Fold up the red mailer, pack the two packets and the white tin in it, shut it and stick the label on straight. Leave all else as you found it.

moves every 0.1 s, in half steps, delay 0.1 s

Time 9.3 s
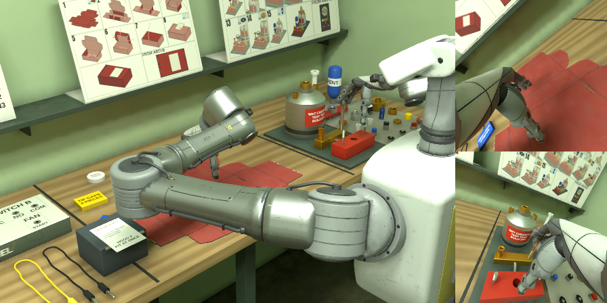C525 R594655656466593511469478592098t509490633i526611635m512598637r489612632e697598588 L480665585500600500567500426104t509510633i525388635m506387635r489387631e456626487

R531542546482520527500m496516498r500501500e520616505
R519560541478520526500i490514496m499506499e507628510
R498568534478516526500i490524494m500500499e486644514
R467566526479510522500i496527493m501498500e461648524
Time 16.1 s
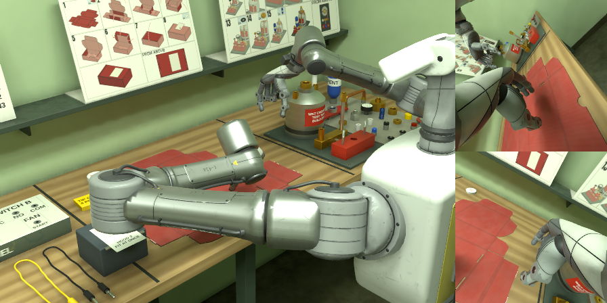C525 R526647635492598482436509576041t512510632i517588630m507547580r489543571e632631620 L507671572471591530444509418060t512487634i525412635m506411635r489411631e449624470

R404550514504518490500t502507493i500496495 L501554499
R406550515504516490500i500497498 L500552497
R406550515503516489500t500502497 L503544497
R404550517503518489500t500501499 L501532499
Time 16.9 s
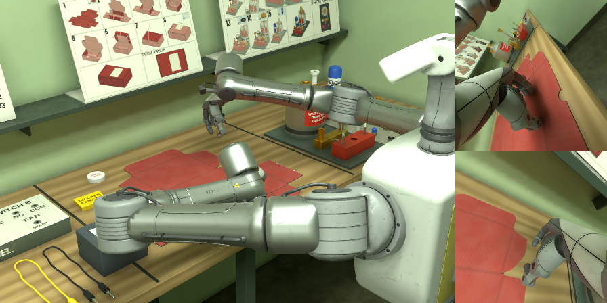C525 R485669642507598483458519589027t514520624i517579623m507547580r489543571e580632606 L507684572470591530442508419060t512487634i525412635m506411635r489411631e450635470

R493506504504504501500t500501498m500500501
R504500504
hold
hold
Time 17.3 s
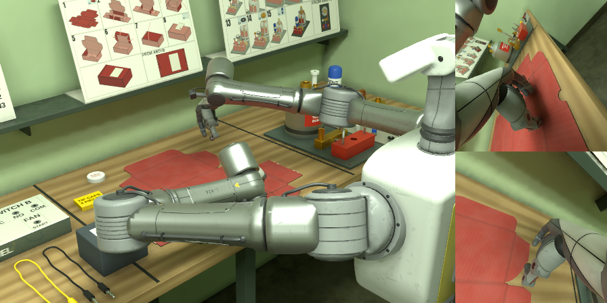C525 R482671643507599484460517590028t515520622i517581623m507547581r489543571e573631602 L507684572470591530442507419059t512487634i525412635m506411635r489411631e450635470

hold
Li500499500
R503500500
Lt500501501i501499500
R503500500
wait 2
R501528501484500493500 L505514491
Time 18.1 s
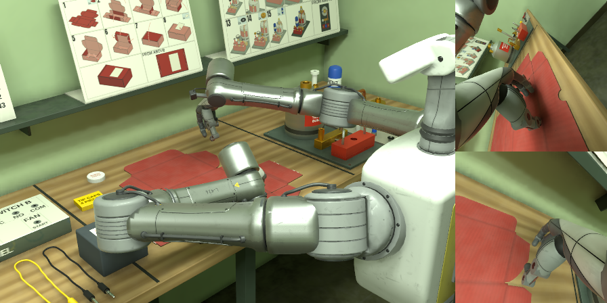C525 R482671643507599485460517590028t515520622i517581623m507547581r489543571e573632602 L507684572470591529442507419060t512487634i525411635m506411635r489411631e450635470

R501552501473500488500 L514514483i499500500
R500538500480500492500 L519514477
L527514471
L529514469
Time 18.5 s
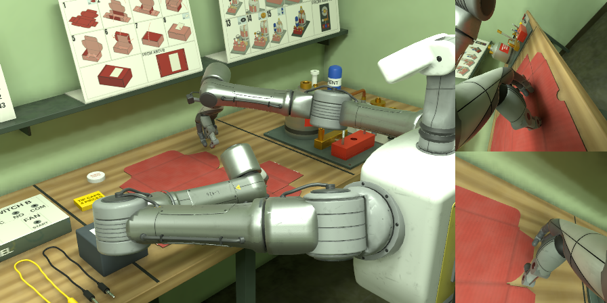C525 R482679643513595471462532587028t515520622i517581623m507547581r489543571e566631596 L509685570470591530442507419060t512487634i524411635m506411635r489411631e450636469

L529514469
R504500498 L527514471i501501501e500524489
L526514472e501520493
L518514481
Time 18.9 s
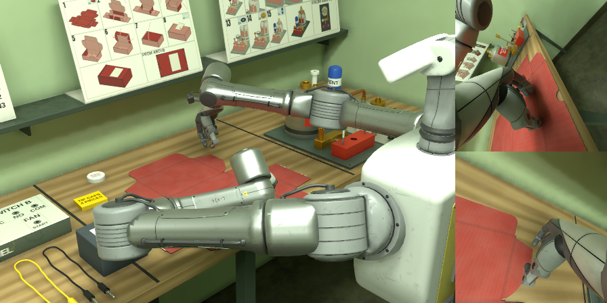C525 R482678643513595471462531587028t515520622i517581623m507547581r489543571e566631596 L514685564470590530442507419060t512487634i524411635m506411635r489411631e450638469

hold
hold
Lt500500499i502500499
hold
hold
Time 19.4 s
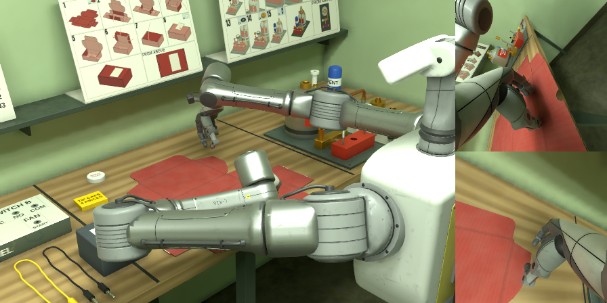C525 R482678643512595472462531587028t515520622i517581623m507547581r489543571e567631596 L516685562470590530442508419060t512488634i524411636m506411635r489411631e450639468

Lt500499500i502501500
R504498496
hold
R504498498 Lt500499501
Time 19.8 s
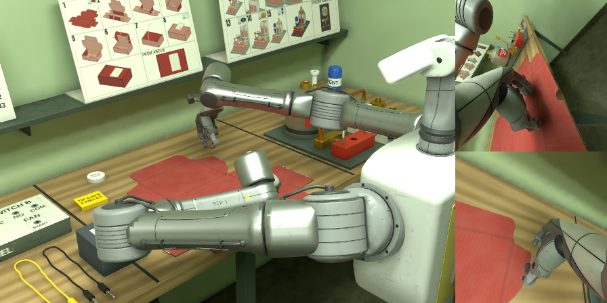C525 R482678642512595472462531587028t515520622i517581623m507547581r489543571e567631597 L516685562470591530442508419061t512488633i525411635m506411635r489411631e450639468

hold
hold
R491510495500498500500 L496500504500498497500t500499501i501502501
R481518493500494500500 L488490513500496497500
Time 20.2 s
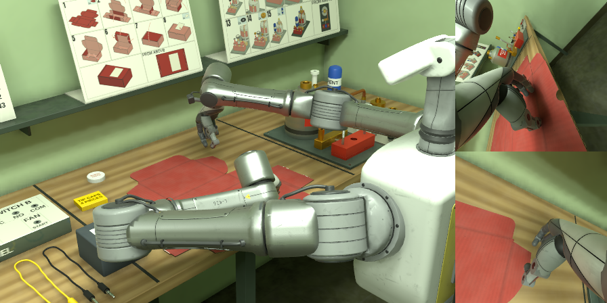C525 R482678643512595472462531587028t515520622i517581623m507547581r489543571e567631597 L516685562470591530442508419061t512488634i526411635m506411635r489411631e450639468

R487514493 L479498519t500498500
L485510516501496499500t500500499i499499500
L495520509
L497530503
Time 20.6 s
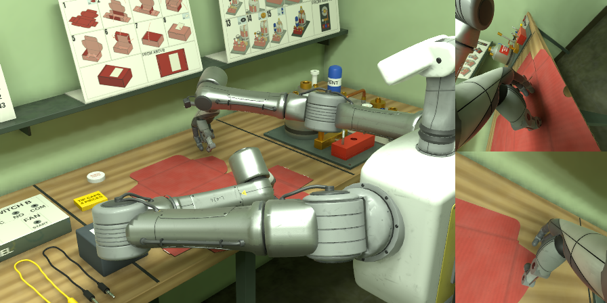C525 R479681642513595472459531586028t515520622i517581623m507547581r489543571e563631593 L513684565470591529444508417060t512488634i526412636m506411635r489411631e450638469

L496530502
R500504500 L496530502t500498501i500499500
Lt500498501
Lt500497501i500499500
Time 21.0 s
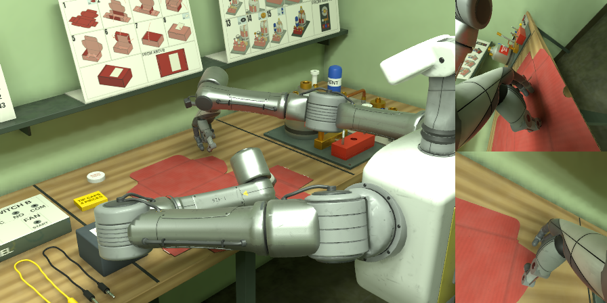C525 R479681642513595472459531586028t515520622i517581623m507547581r489543571e562631592 L513685565469590530444508418061t512489633i525412635m506411635r489411631e451638469

hold
hold
R499502501 L494530500501498496500i500498500
Lt500496501
hold
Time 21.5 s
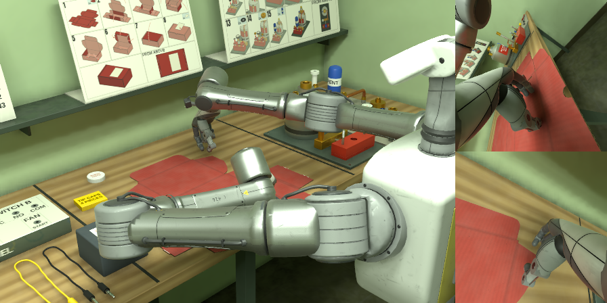C525 R479681642513595472459531586028t515520622i517581623m507547581r489543571e561631592 L513685565469590529444507418061t512488634i525412635m506411635r489411631e451638469

hold
hold
R500524500496500499500
R500542500493500496500
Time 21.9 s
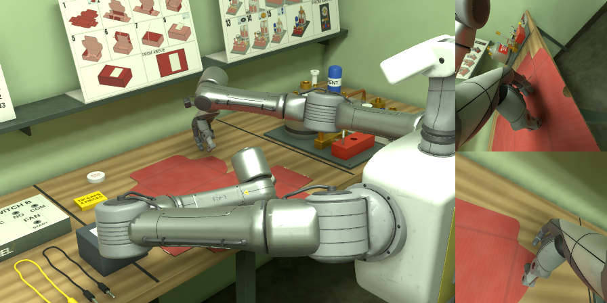C525 R479682642513595472459531586028t515520622i517581623m507547581r489543571e561631591 L513685565468590529444507417061t512487634i524411635m506411635r489411631e451638470

R500528500 Li501500501
R501508496 Lt501496501
R505514486497498497500e523520522
R509508481499498499500e549544550
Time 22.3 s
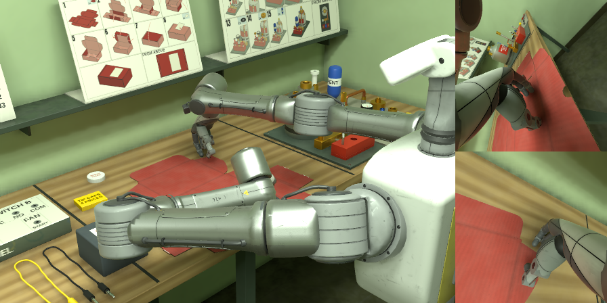C525 R479686641515594469460534585027t515520622i517580623m507547581r489543571e553629583 L513684565469590529444507417060t512487634i525411636m506411635r489411631e451638470

R514502483500500500500e551550545
R514502485499502501500i499502502e536536529
R511504488e516520512 Li501500500
Re504508501
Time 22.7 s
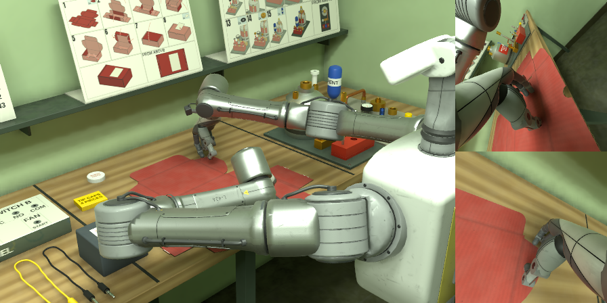C525 R480686638514594470459533585030t515520622i516585624m507547581r489543571e563637592 L513684565469590529444507417060t512487634i525411636m506411635r489411631e451638470

R507500496i500495500
R507492496496500496500i500494500
R507484496i500492500
R505476494494502497500i500490499 Li501500500
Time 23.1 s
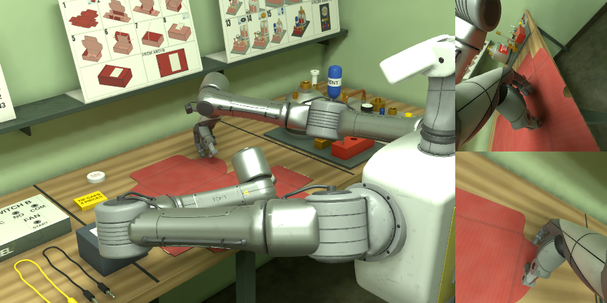C525 R481684638515594469459534585031t515521622i516588625m507547581r489543571e564637593 L513684565469591529444507417060t512487634i525411636m506411635r489411631e451638470

R507472493i501488498
R508468491494500497500i501486497
R510466490i502484497 Lt501496500
R510466487494500497500i502483496
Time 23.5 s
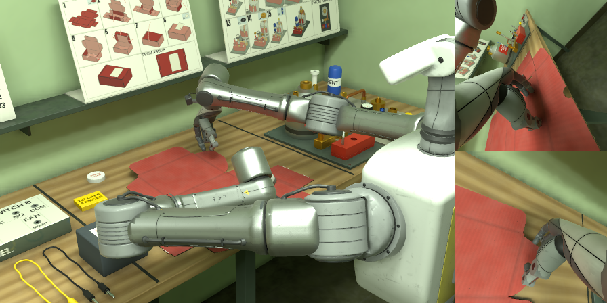C525 R481677637515593467460537584031t515521622i515589625m507547581r489543571e563634593 L513684565468591528444507417060t512488634i525411635m506411635r489411631e451638470

R512468484493502496500i502481496
R515466481i503480496
R515466478496500496500i503479495 Lt501495500
R514472480497498497500i503478495
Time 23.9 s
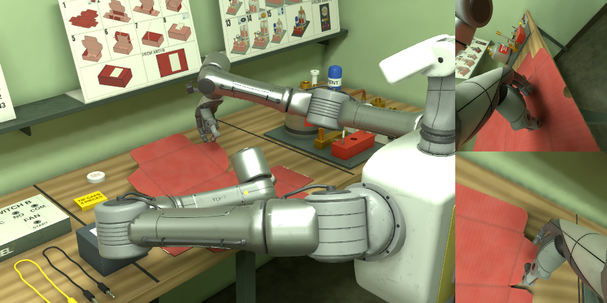C525 R483669635516592465461538584031t515521622i516588624m507547581r489543571e565630595 L513684565469591529444507417061t512488634i525411635m506411635r489411631e451638470

R501492499504498501500i503478495
R486514520509498505500i503481496 L494530503t501494500
R480534530509500505500i499501501
R482550530507500504500i498512504 Lt501494501
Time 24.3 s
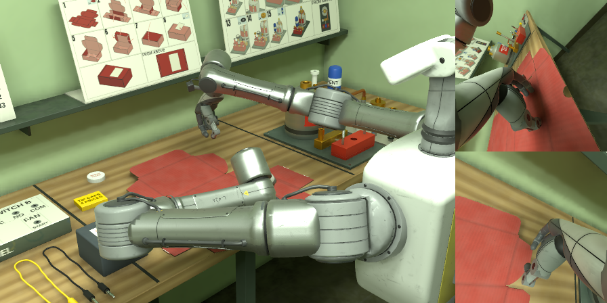C525 R482669637514594469459534585020t515520622i519566619m507547581r489543571e565630596 L513685565469590529444507417061t512487633i525411635m506411635r489411631e451638469

R485570524i498513503
R486576517i499508502 Li500501500
R490550510
R497518506
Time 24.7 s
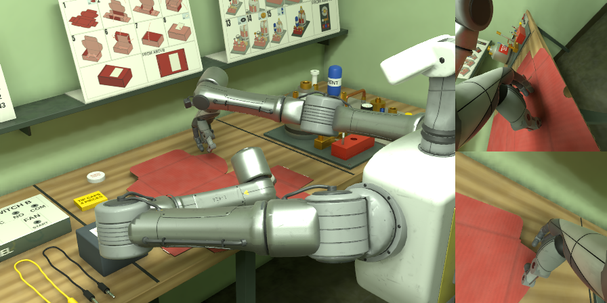C525 R479683642514595471459532585027t515520622i517580623m507547581r489543571e559632589 L513684565469591529444507417061t512488634i525411635m506411635r489411631e451638470

hold
R503502500503502500500
hold
hold
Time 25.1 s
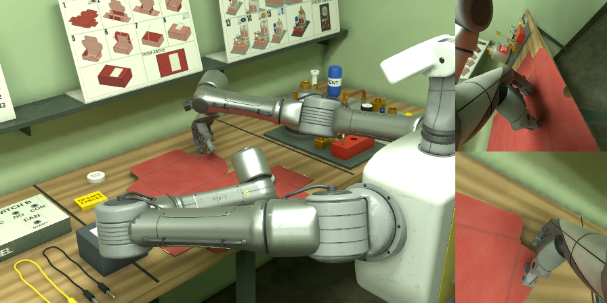C525 R479684642513595472460531586027t515521622i517581624m507547581r489543571e558633588 L513684565469591529444507417061t512488634i525411635m506411635r489411631e451638470

R503512500 Lt501493501
R506522497499500501500
R508518488 Li500501501
R512506481 Lt501493500
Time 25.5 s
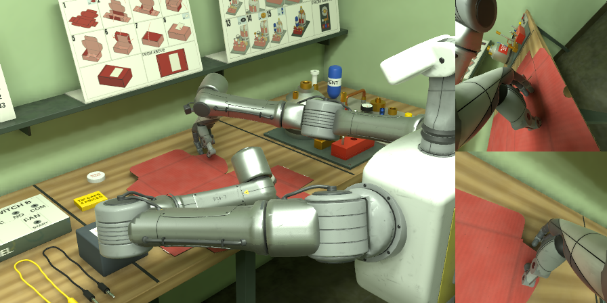C525 R479686641513595472460531586027t515521622i517581624m507547581r489543571e560635589 L513684565468591528444507417060t512487634i525411635m506411635r489411631e451638470

R511494483
R507482490496500499500e507490510
R505474491494500497500
R507468493494500497500
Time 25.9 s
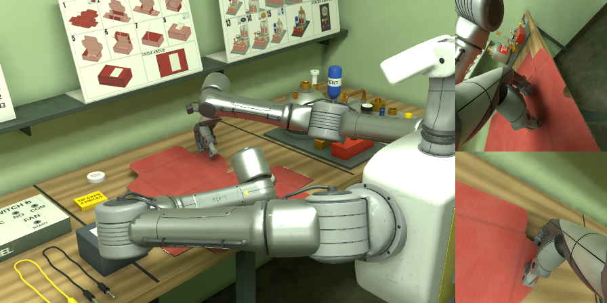C525 R481684638513595471460532586027t515521622i517581624m507547581r489543571e565639594 L513684565469591529444507417060t512488634i525412636m506411635r489411631e451638470

R510458487493500496500
R514448483493498496500i500500499
R521438475496496499500 Lt501492500
R530430471499492499500
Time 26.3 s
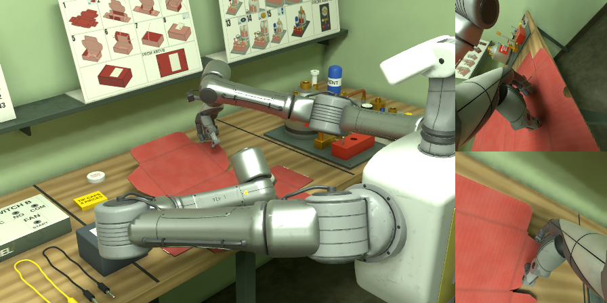C525 R483673635515593467460536584028t515521622i517583624m507547581r489543571e566635596 L513684565469591529444507417060t512487634i525411636m506411635r489411631e451638470

R540426464500484500500 Li501500500
R547424456501474501500i500497500
R555426450501468501500i500496500e559482542
R564434444501464501500e574460550 Li500501500
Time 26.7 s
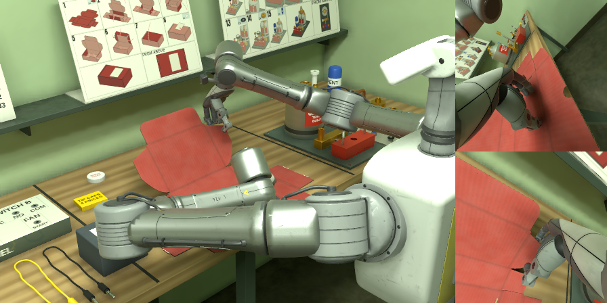C525 R492657626518594472448533578029t515521622i516584623m507547581r489543571e576635603 L513684565469591529444507417060t512487634i525411636m506411635r489411631e451638470

R572444439500462500500i500495499e585448550
R576458434500462500500e590442544 Le503528489
R579472431500462500500e589452537 Lt501492500
R580484430499464501500i500497500e579480528
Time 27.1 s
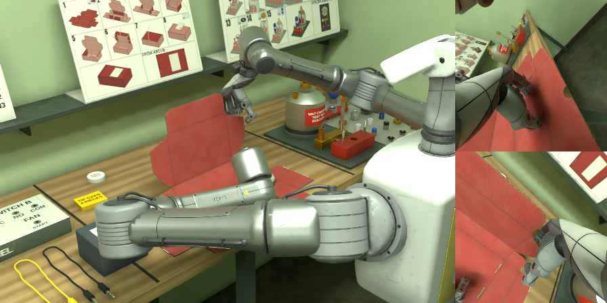C525 R508646613523596482427530562027t515521622i517581623m507547581r489543571e595625614 L513684565469591529444507417060t512488634i525411635m506411635r489411631e451638470

R577500433497464500500
R573514437497466500500 Lt501491500i500501500
R566522442497468500500i500499500
R561524447499470501500
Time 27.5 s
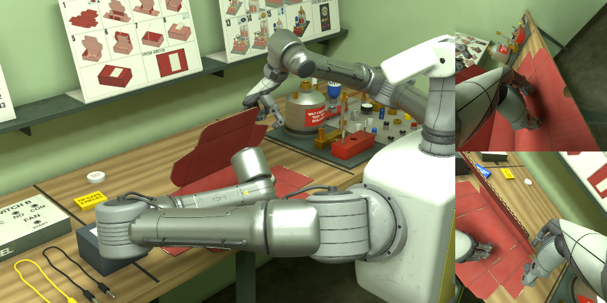C525 R525646598525596489413527542027t515520622i517580623m507547581r489543571e611624619 L513684565469591529444507417060t512488634i525411635m506411635r489411631e451638470

R551528455499474501500
R536526468497480500500
R500506500496498499500i499500500
R465482531496518496500
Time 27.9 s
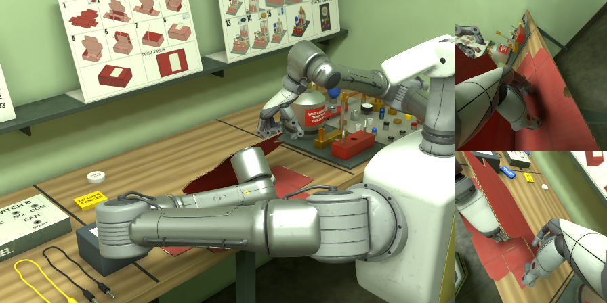C525 R534651590525597493407526527027t515520622i517580623m507547581r489543571e620629620 L513684565469591529444507417061t512488634i525411635m506411635r489411631e451638470

R447472544497526494500 Li501500500
R442472547498526496500i499501500 Lt502490499
R438482554500528497500
R432492560500532497500
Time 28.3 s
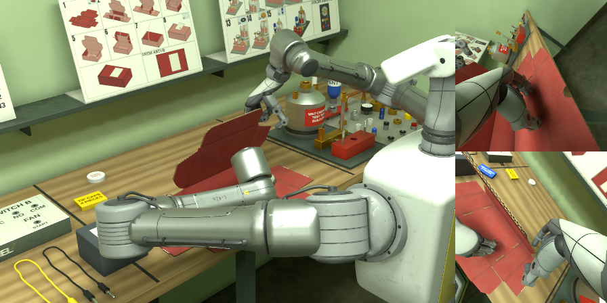C525 R523645600526596486415530543027t515520622i517581623m507547581r489543571e612625619 L513685565469591529444507417061t512488634i525411635m506411635r489411631e451638470

R428504564499534499500 Lt502490500
R430512563499532499500
R442520561501530499500 Li500501501
R463524559501528499500 Lt502490501
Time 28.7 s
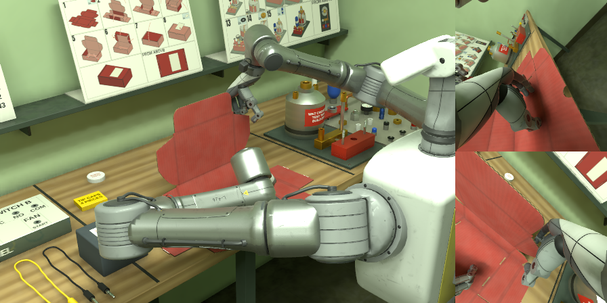C525 R508646613525594478428533561027t515520622i517581623m507547580r489543571e599622615 L513685565469591529444507417061t512488633i525411635m506411635r489411631e451638469

R506520558i500501500 Li500502501
R543518557503508503500i500501500 L496526504t501491501i500499500m500499500r500498500
R548526562509516508500i500499500 L493510504t501493501m500498500
R536542567516526512500i500499500 L486488506500500494500
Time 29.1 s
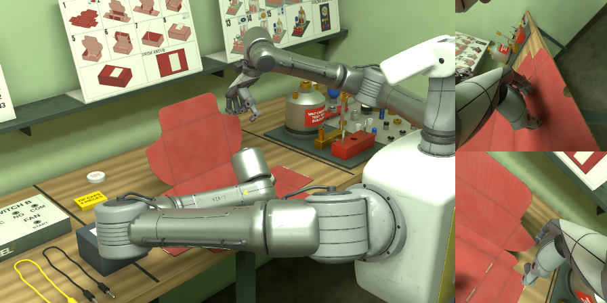C525 R511650625521595477436532570028t515521622i516582623m507547581r489543571e599623616 L513684565469591528444507417060t512487634i525411636m506410635r489410631e451638470

R523552569522532515500 L464466512491502486500t501495500
R516550562522532515500 L442446514481504476500t500503500
R511530535513520510500 L432434513475504474500t499507499
L428432515475504474500t499507499
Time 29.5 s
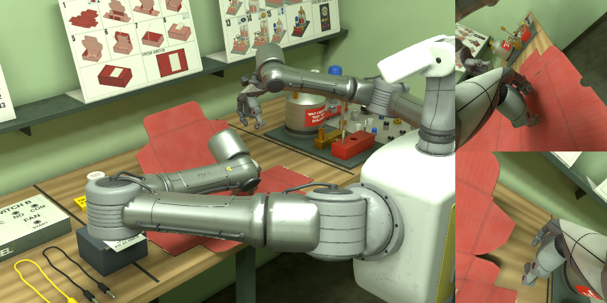C525 R515661640508599486451516586027t515521622i517581623m507547581r489543571e609631618 L503677568480596518444504417057t513483635i525410635m506409635r489409631e449625466

L426434518474504472500
R500500497503500500500 L431440517475504474500t500502500
L462460511485502483500
R501500499500500500500
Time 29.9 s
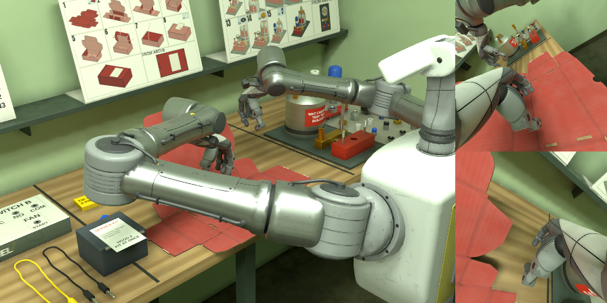C525 R515662640507599488452514586027t515521622i517581623m507547581r489543571e610632618 L489665571499600502442501419063t512488634i525410635m506409635r489409631e450606466

hold
L503498497499500501500
hold
L501500499
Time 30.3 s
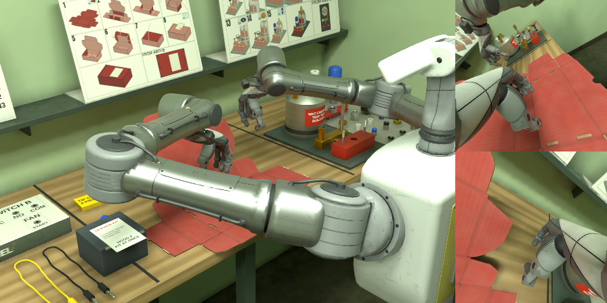C525 R515662640507599488452514586027t515521622i517581623m507547581r489543571e611632618 L489664571500600500441500419063t512489634i525410635m506409635r489409631e450606467

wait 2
R500496497 L503500497
L503500494
hold
R503498497 L501498499
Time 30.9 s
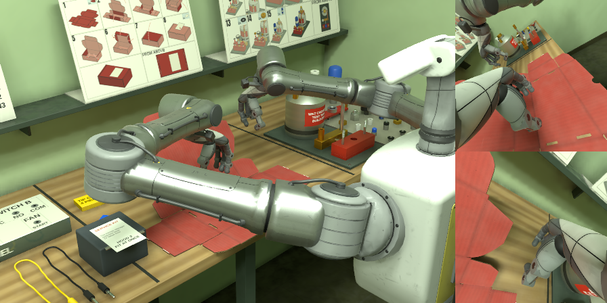C525 R515661640507599488452514586027t515521622i517581623m507547581r489543571e610632618 L489664571500600500441500419063t512489634i525410635m506409635r489409631e450606467

Re500496500
hold
B496500501
B484499504
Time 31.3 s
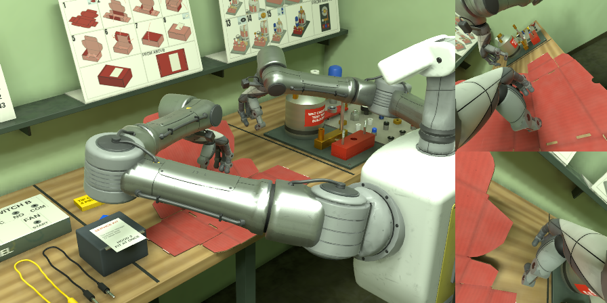C525 R515661640507599488452514586027t515521622i517581623m507547581r489543571e611631618 L489664571500600500441500419063t512489634i525410635m506409635r489409631e450606467

B468498507
B457497509
B456497510
B464497508
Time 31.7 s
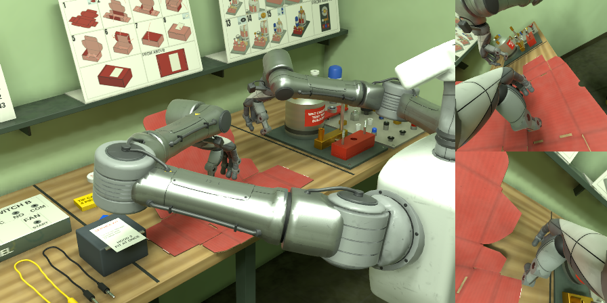C525 R520661630507599488450514585027t515521622i517581623m507547581r489543571e617631610 L496664560500600500443500418063t512489634i525410635m506409635r489409631e459605455

B479498505
hold
hold
hold
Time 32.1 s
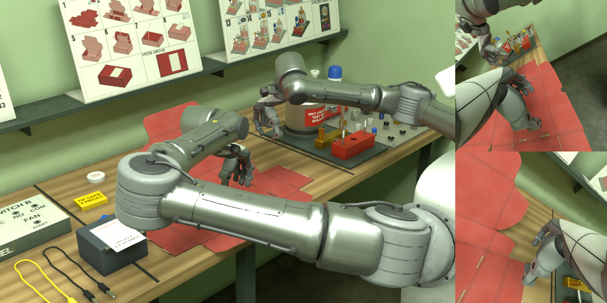C525 R525661621507599488449514585027t515521622i517581623m507547581r489543571e621631603 L502664551500600500444500417063t512489634i525410635m506409635r489409631e467606447

hold
hold
R503498497
hold
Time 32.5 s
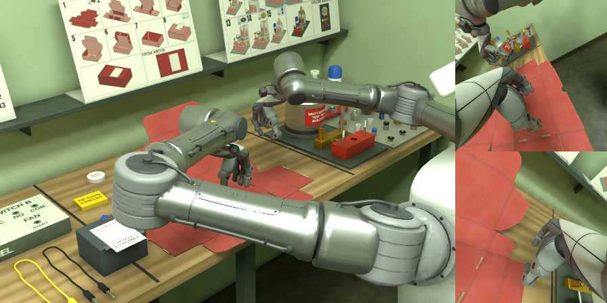C525 R525661621507599488449514585027t515521622i517581623m507547581r489543571e622631603 L502664551500600500444500417063t512489634i525410635m506409635r489409631e466606447

hold
hold
hold
Re489524494
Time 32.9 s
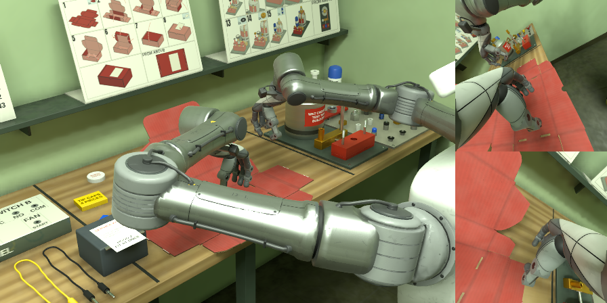C525 R525662622507599488449514585027t515521622i517581623m507547581r489543571e622631603 L502664552500600500444500417063t512489634i525410635m506409635r489409631e466606447

Re475558486
Re463578477
Re456580470
Re449578463
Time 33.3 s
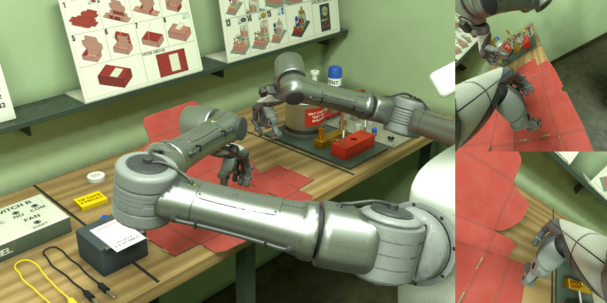C525 R525661622507599488449514585027t515521622i517581623m507547581r489543571e618641601 L502664552500600500444500417063t512489634i525410635m506409635r489409631e466606447

Re445570459
Re442564453
Re438556449
Re448540456
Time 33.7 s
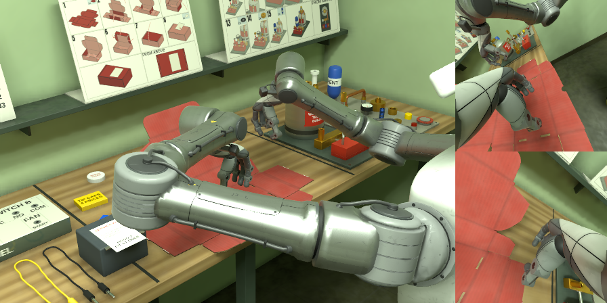C525 R525661622506599487449514585027t515521622i517581623m507547581r489543571e607657592 L502664552500600500444500417063t512489634i525410635m506409635r489409631e466606447

hold
hold
hold
Le496530504
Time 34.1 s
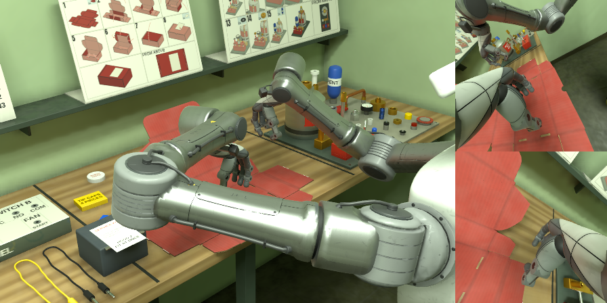C525 R525661621507599488449514585027t515521622i517581623m507547581r489543571e601662587 L501664552500600500444500417063t512489634i525410635m506409635r489409631e466606447

Le491570503
Le493596507
Re497498500 Le498600513
Le506602520
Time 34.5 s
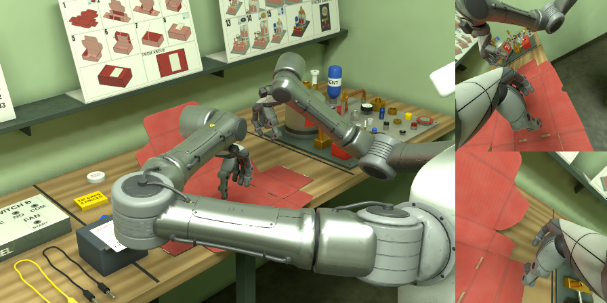C525 R525662621507599488449514585027t515521622i517581623m507547581r489543571e601662587 L502664552500600500444500417063t512489634i525410635m506409635r489409631e465618447

Le511600523
Le518600527
Le527602536
Le535600541
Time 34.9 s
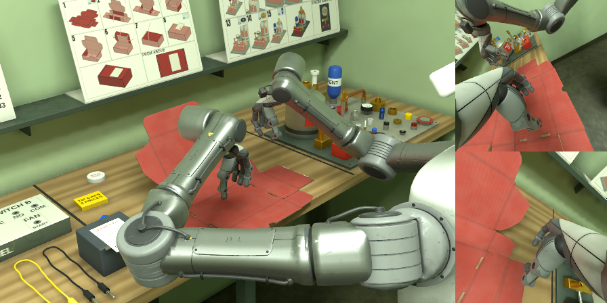C525 R525661621507599488449514585027t515521622i517581623m507547581r489543571e601662587 L501664552500600500444500417063t512489634i525410635m506409635r489409631e467639450

Le543596547
Le548586548
Le534552537
hold
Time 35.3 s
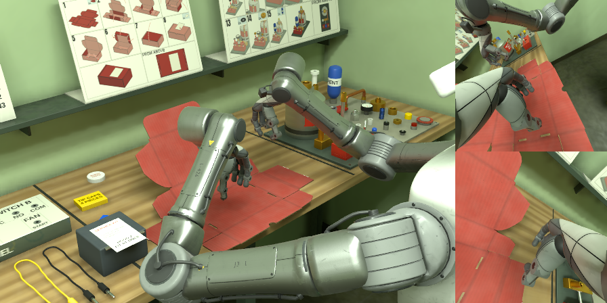C525 R525661621507599488449514585027t515521622i517581623m507547581r489543571e601662587 L501664552501600501445501417063t512489634i525410635m506409635r489409631e476660459

hold
hold
hold
R497522497501504501500 L477520531499502501500t500499500r500502500
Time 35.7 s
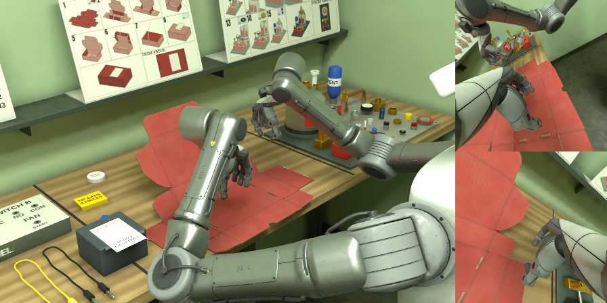C525 R525661621507599488449514585027t515521622i517581623m507547581r489543571e601662587 L502664552500600500444500417063t512489634i525410635m506409635r489409631e477662461

R490546496503506500500 L453540563499504501500t500494500i500503500m500502500
R489558497504508501500 L443550576497504503500t500499500i500501500m500501500r500501500
R489558497504508501500 L449548570497504503500t500496500i500503500m500502500r500501500
R489554494503508503500 L467554546t500502500i500499500
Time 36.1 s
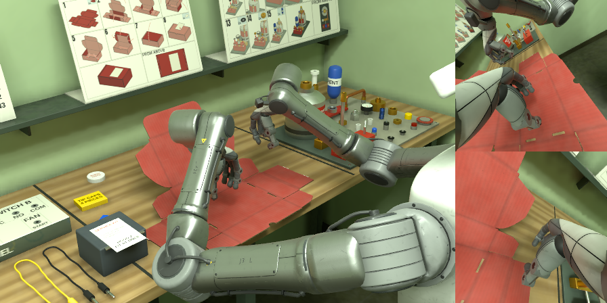C525 R523670621506599489452512587027t515521622i517581623m507547581r489543571e602667585 L493671563499600498443498418058t513485634i525412635m506410635r489410631e479660467

R490554493503508503500 L483560522i500499500
R490554493504508501500 L494552508503500503500i500499500
R489550494504508501500 L499538501
R493530496 L501530499
